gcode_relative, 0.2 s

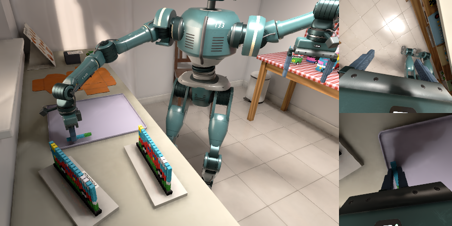R 575 -431 35, 2 2 -100, -68 -73 -3, 13. L 349 391 361, 0 0 -100, 0 -100 0, 110. Base. Camera 1187 164 628, -82 -24 -51, -31 95 4

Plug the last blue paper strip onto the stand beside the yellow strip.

T1 G91 G1 X-4.9 Y5.7 Z21.7 A5.1 B-7.1 C8.8 S8.4
